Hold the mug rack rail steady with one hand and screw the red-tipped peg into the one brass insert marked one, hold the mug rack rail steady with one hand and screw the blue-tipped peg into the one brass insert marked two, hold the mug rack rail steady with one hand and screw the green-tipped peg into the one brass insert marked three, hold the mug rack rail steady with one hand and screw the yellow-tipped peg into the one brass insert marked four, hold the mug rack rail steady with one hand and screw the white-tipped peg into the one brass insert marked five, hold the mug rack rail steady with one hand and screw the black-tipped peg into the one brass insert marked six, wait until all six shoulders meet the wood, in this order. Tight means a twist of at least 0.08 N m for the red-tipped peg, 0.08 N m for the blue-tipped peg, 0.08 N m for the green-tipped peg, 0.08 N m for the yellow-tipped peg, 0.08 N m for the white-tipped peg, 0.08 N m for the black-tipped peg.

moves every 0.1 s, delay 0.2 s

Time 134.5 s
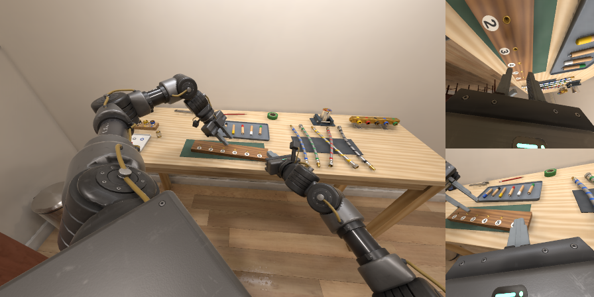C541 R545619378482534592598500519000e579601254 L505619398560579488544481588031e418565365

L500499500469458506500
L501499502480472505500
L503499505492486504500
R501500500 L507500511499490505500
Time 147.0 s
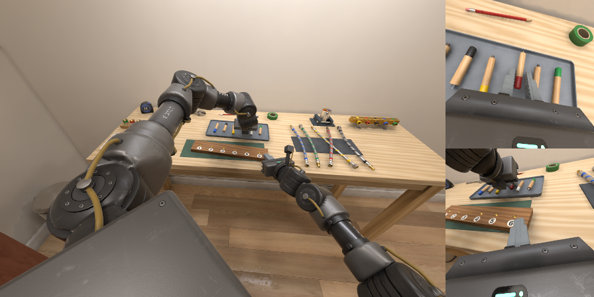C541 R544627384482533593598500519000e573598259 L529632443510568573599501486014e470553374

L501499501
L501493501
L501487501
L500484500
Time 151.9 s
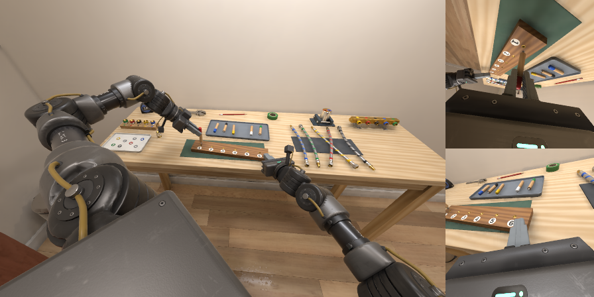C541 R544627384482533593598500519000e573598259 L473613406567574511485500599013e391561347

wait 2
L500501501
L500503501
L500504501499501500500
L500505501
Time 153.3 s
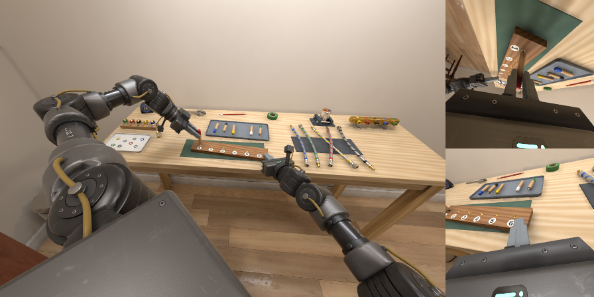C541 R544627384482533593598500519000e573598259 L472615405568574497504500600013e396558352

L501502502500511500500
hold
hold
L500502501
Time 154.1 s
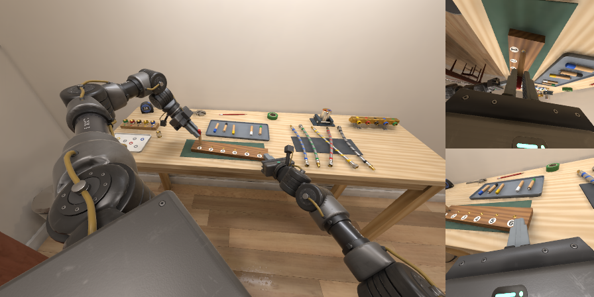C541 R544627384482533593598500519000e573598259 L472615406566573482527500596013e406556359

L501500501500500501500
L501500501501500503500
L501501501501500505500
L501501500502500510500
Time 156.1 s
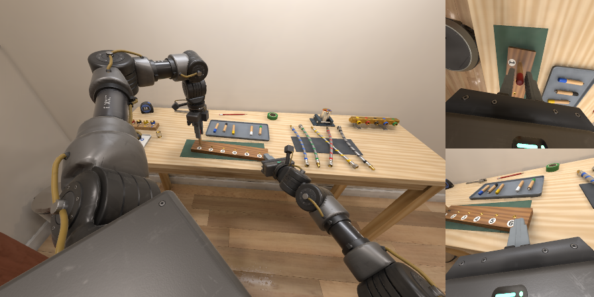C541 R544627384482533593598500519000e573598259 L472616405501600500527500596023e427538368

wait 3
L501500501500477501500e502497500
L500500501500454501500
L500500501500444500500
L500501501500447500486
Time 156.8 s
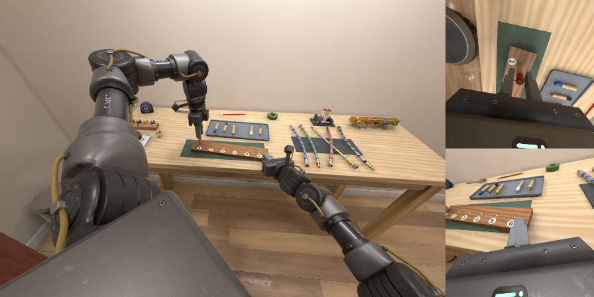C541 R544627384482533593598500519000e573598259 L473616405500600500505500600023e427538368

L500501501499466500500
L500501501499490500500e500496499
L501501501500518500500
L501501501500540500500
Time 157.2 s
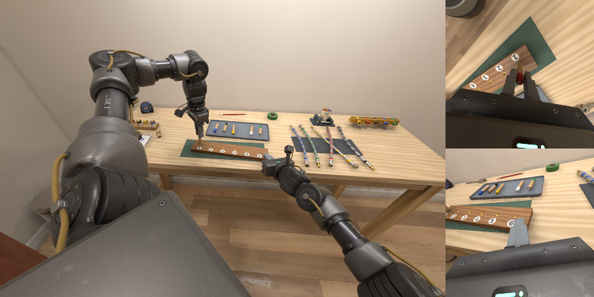C541 R544627384482533593598500519000e573598259 L472616406500600499447501585014e427538368

L501501501500551500500
L500501501500553500495e500496499
L500501501500552500504
L500501501500552500500
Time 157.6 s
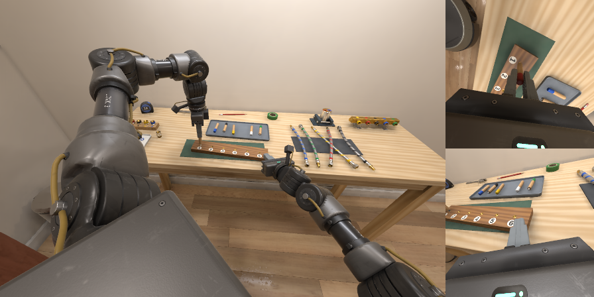C541 R544627384482533593598500519000e573598259 L472616406500600500502500600013e427537368

L501501501500552500500e501494499
L501501501500552500500
L500501501500552500500
L500501501500551500500
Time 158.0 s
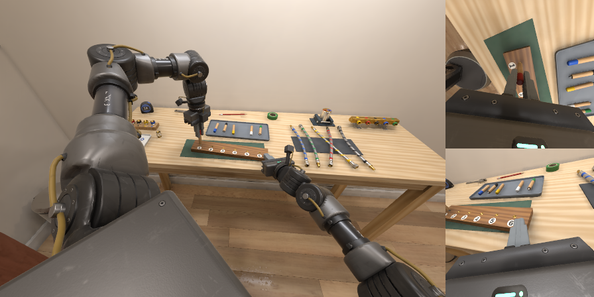C541 R544627384482533593598500519000e573598259 L472616405500600500564500577013e428535368

L500501501499551500500
L501501501500552500500
L501501501500552500500
L501501501499552500500
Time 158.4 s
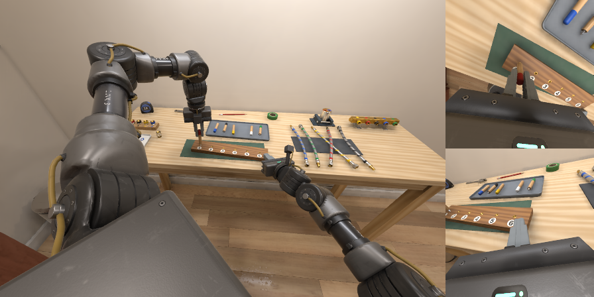C541 R544627384482533593598500519000e573598259 L472616406500600500600500503013e428534368

L501501501500552500500
L501501501500552500500
L501501501499552500500e499503500
L501501501500552500500
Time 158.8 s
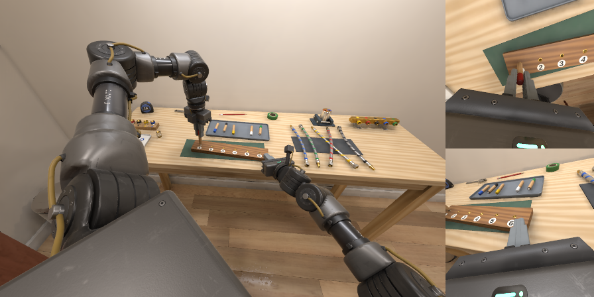C541 R544627384482533593598500519000e573598259 L472616406500600500574500433013e428533367

L501501500500552499500
L501501500499552499500
L501501500499552500500
L501501500500551500500
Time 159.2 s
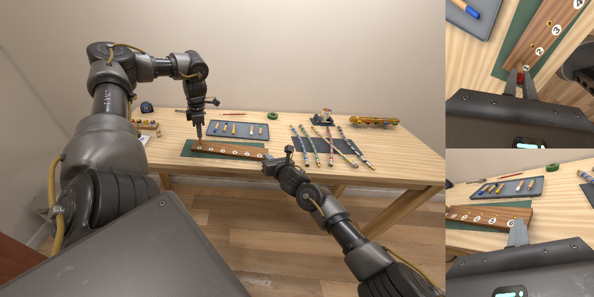C541 R544627384482533593598500519000e573598259 L472616406500600500506500400013e428534367

L501501500500552500500
L501501500499548500500
L501501500499531500500
L501501500500512500500
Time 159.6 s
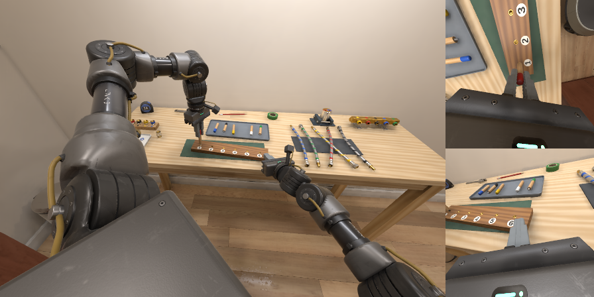C541 R544627384482533593598500519000e573598259 L472616406500600500436500423013e428533367

hold
hold
L501501501499499500515
L501501501499495500510
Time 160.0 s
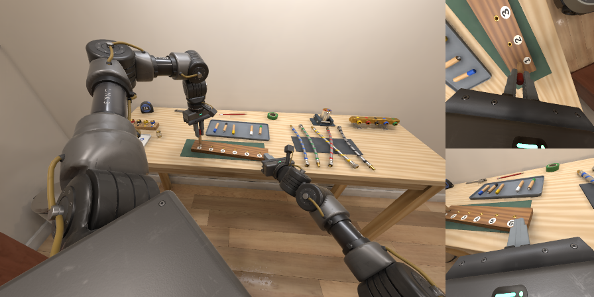C541 R544627384482533593598500519000e573598259 L472616405500600500422500437013e428533367

L501501501500476500500
L500501500500455500500
L500500500500445500500
L500500501500444500500
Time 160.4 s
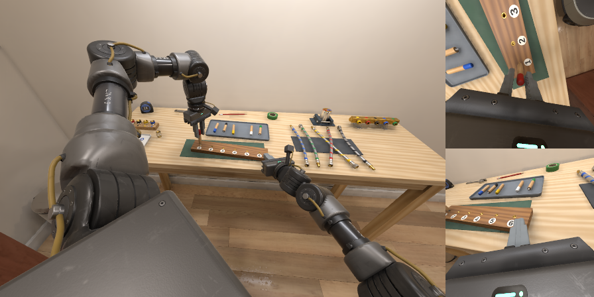C541 R544627384482533593598500519000e573598259 L472616406500600500433500426023e428533367

L500501501500444500500e500502501
R502507499 L500501501500444500500
L501501501500444501500
L500501500500444501500
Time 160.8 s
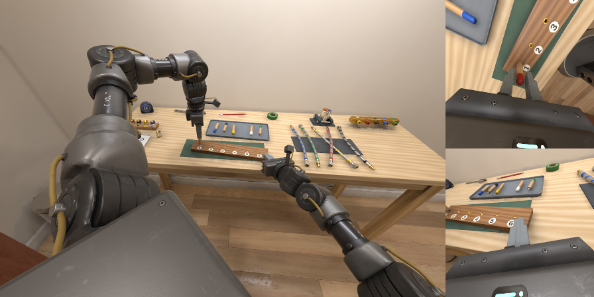C541 R544628384482533593598500519000e573598259 L472616406500600500518500402023e427536368

L501500501500444500500
L501501501500444500500e500501500
L500501501500443500500
L501500500500444500500
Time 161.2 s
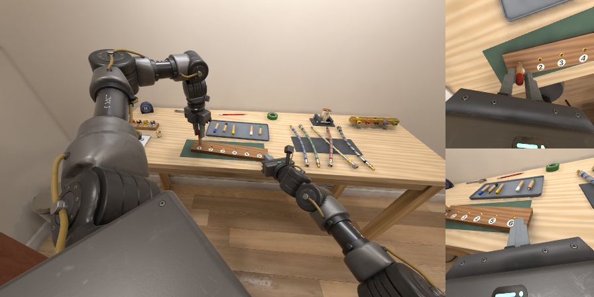C541 R544628384482533593598500519000e573598259 L472616405500600500579500438023e427538368

L500501500500444500500
L500501501499444500500
L500501501499444500500
L501501501500444501500
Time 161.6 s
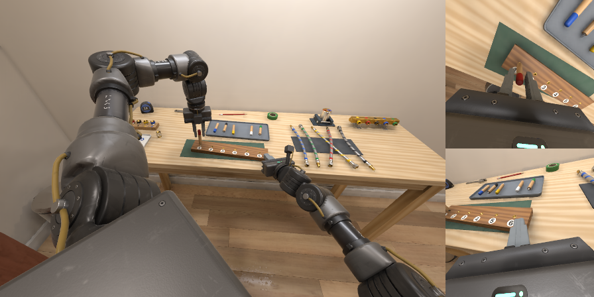C541 R544627384482533593598500519000e573598259 L472616405500600500596500527023e427539368

L501501500500444501500
L501500500500444500500
L500500501500444500500
L500501501500444500500
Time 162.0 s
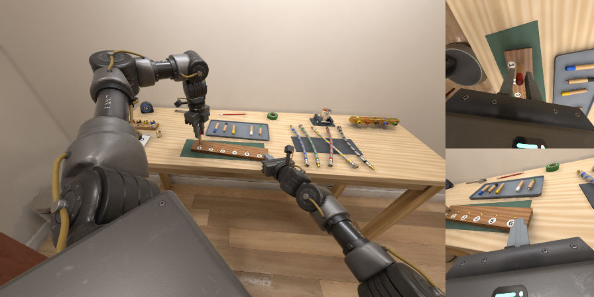C541 R544627384482533593598500519000e573598259 L472616405500600500546500589023e427538368

L501501501499444500500
L500501501499444500500
L500500501500444501500
L500501500500443501500
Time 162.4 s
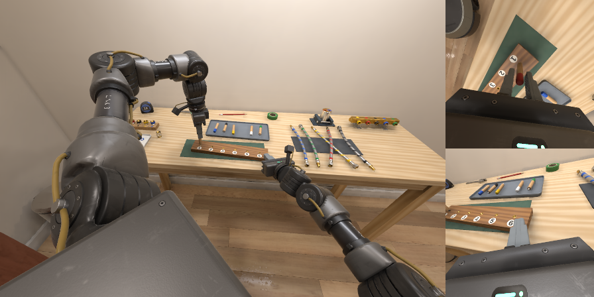C541 R544627384482533593598500519000e573598259 L472616406500600500475500597023e427539368

L501501500500444500500
L501501501500444500500
L500501501500444500500
L500501501500448500486
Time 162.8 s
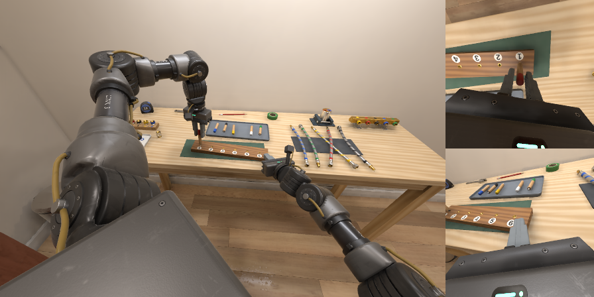C541 R544627384482533593598500519000e573598259 L472616405500600500407500537023e427538368

L500500500500466500500e500495499
L501500500500491500500
L501500501500521500500
L501501501499544500500
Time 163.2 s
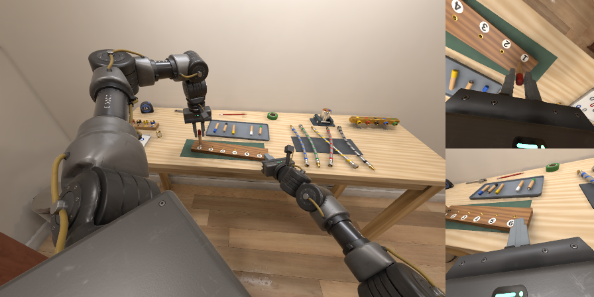C541 R544627384482533593598500519000e573598259 L472616405500600500403500478014e427538368

L501501501499555500500
L501501501500557499495e500496499
L501501501500556499500
L501501501500557500500
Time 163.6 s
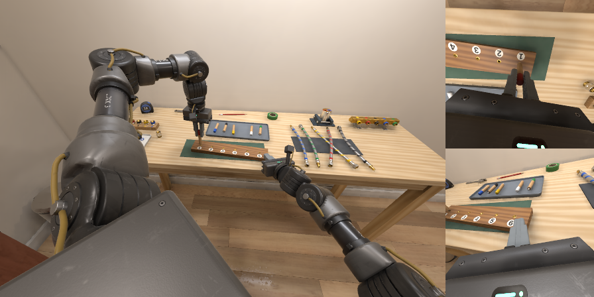C541 R544627384482533593598500519000e573598259 L472616406500600500408500539013e427537368

L501501501500556500500
L501501501500557500500e500495499
L501501501500556500500
L501501501500556499500
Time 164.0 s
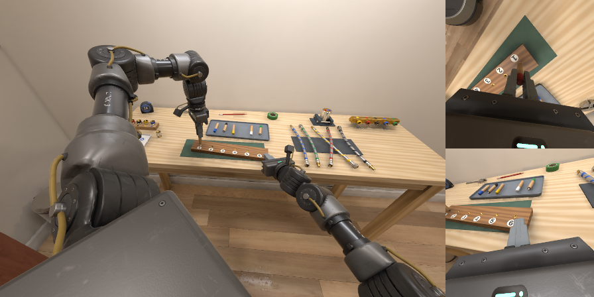C541 R544627384482533593598500519000e573598259 L472616406500600500467500594013e428536368

L500501501500557499500
L501501501500556500500
L501501501500556500500
L501501501500557499500
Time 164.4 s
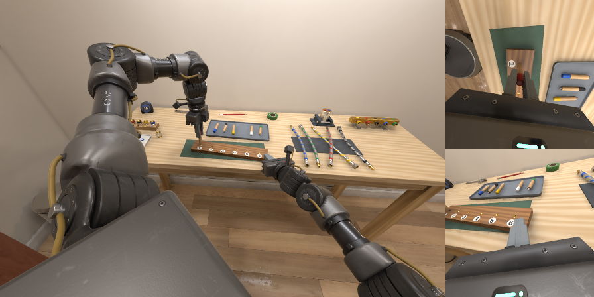C541 R544627384482533593598500519000e573598259 L472616406500600500548500588013e428534368

L501501501500557500500
L501501501500557500500
L501501501500556499500
L501501501500556500500
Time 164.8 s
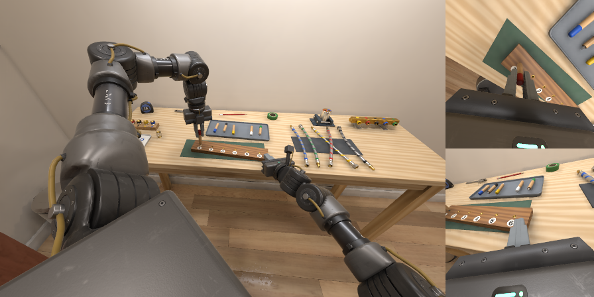C541 R544627384482533593598500519000e573598259 L472616406500600500594500534013e428534368

L501501501500557500500e499502500
L501501501500557500500
L501501500499556500500
L501501500499556500500
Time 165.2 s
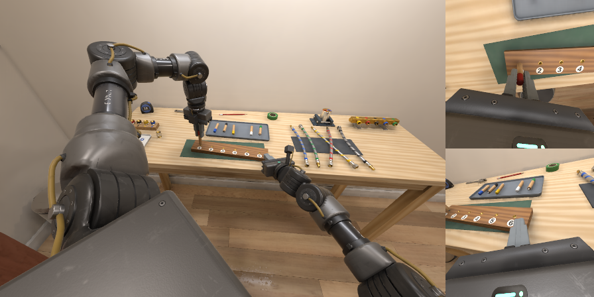C541 R544627384482533593598500519000e573598259 L472616406500600500583500444013e428534367

L501501500500557499500
L501501500499557499500e498504500
L501501500499556500500
L501501501500556500500
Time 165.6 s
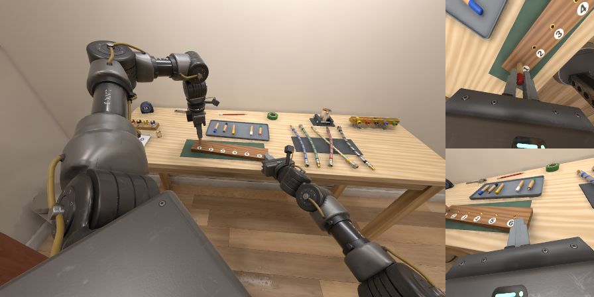C541 R544627384482533593598500519000e573598259 L472616406500600500514500401013e428533367

L501501501500557500500
L501501501500554500500
L501501501500534500500
hold
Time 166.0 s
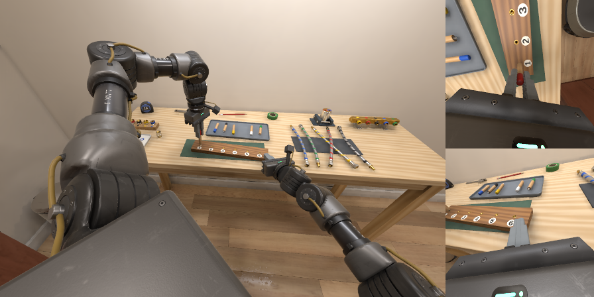C541 R544627384482533593598500519000e573598259 L472616406500600500437500422013e428533367

hold
L501501501500500500500
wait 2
L501501501500499500515
L501501501500495500510
L501501501500476500500
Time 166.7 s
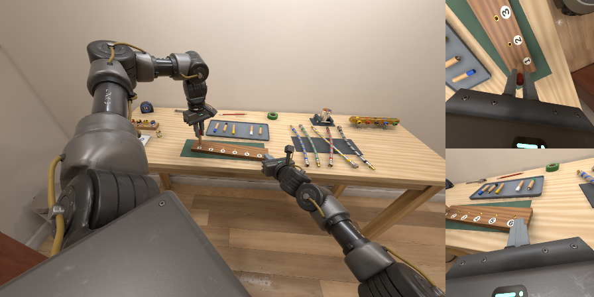C541 R544627384482533593598500519000e573598259 L472616406500600500423500436013e428533367

L501501501500456500500e499501500
L500501500500446500500
L500500500500444500500
L500501500499444500500
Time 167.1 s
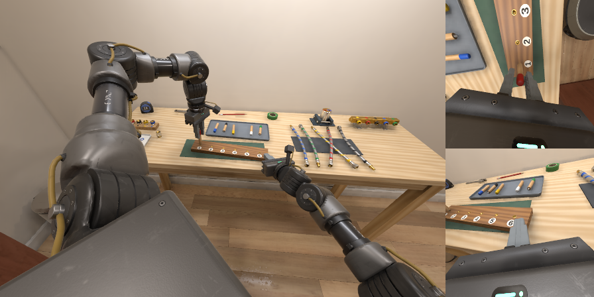C541 R544627384482533593598500519000e573598259 L472616406500600500457500410023e428534367

L500501501499444500500
L500501501500443500500e499502500
L500501501500443501500
L501500501500444501500
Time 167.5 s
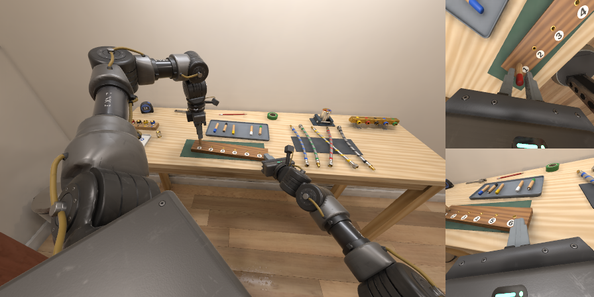C541 R544627384482533593598500519000e573598259 L472616406500600499538499407023e427536368

L501501501500444501500
L500501501500444500500e498502500
L500501500500443500500
L500501500500444500500
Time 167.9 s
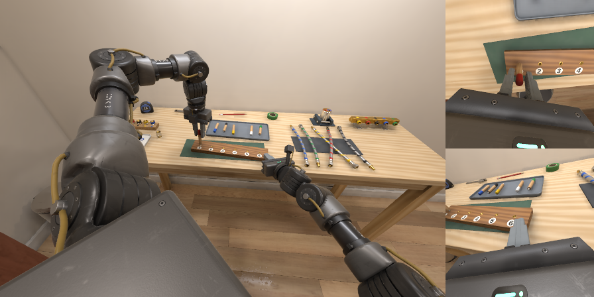C541 R544627384482533593598500519000e573598259 L472616406500600500594500465023e427537368

L500501500500444500500
L501501501500443500500
L501501501499444501500
L501500501499444501500
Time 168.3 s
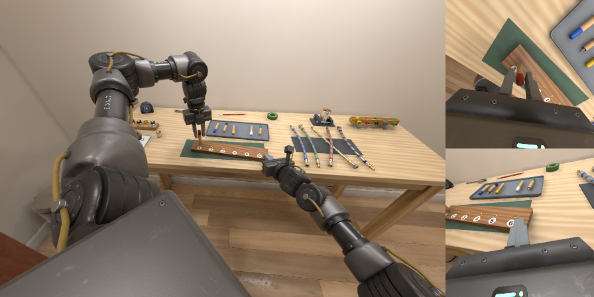C541 R544628384482533593598500519000e573598259 L472617405501600500589500546023e426539368

L501500501500444500500
L500501500500444500500
L500501500500444500500
L500501501500444501500
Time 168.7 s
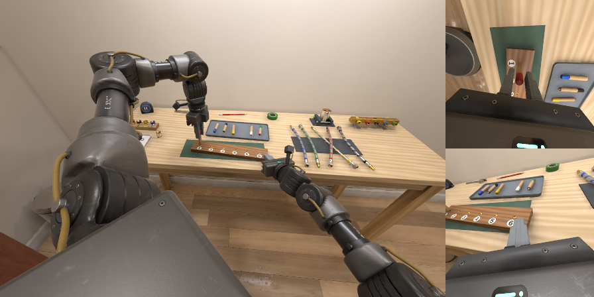C541 R544628384482533593598500519000e573598259 L472617406500600500526500597023e427539368

L501501501500444501500
L501501501499444500500
L500500500500444500500
L500500500500444500500
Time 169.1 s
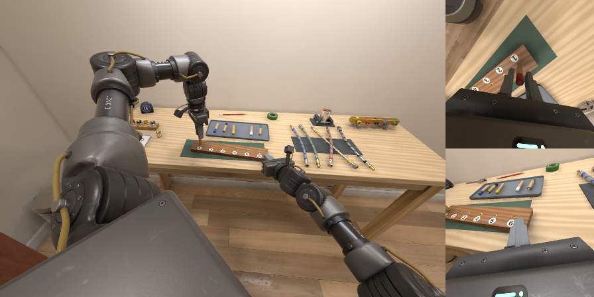C541 R544628384482533593598500519000e573598259 L472617406500600500446500584023e427539368

L501501501500444500500
L500501501500444500500
L500501501500447500486
L501501500500467500500
